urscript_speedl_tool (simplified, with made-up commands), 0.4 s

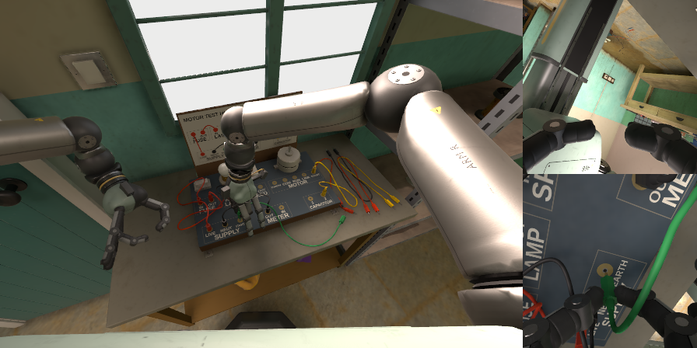R -66 568 318, -7 98 -18, 68 -9 -73, 5, tips 0 -13 144, 23 79 145, 0 10 145, -23 78 145. L -253 467 199, 64 45 -62, 53 33 78, 22, tips 0 21 129, 23 -96 135, 0 -19 131, -23 -101 131. Base. Head -1 50. Camera 657, 0 77 64, 100 0 0

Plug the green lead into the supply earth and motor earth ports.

right: speedl(in_tool([0.004, -0.004, 0.028, 0.00, 0.00, 0.00]), a=5)
right: rq_move(255)
right: set_thumb([0.000, 0.000, 0.000])
right: set_index([0.000, 0.000, 0.000])
right: set_middle([0.000, 0.000, 0.000])
right: set_ring([0.000, 0.000, 0.000])
left: speedl(in_tool([0.000, 0.000, 0.000, 0.00, 0.00, 0.00]), a=5)
left: rq_move(210)
left: set_thumb([0.000, 0.000, 0.000])
left: set_index([0.000, 0.000, 0.000])
left: set_middle([0.000, 0.000, 0.000])
left: set_ring([0.000, 0.000, 0.000])
set_base([0.000, 0.000, 0.000])
set_head([0.00, 0.00])
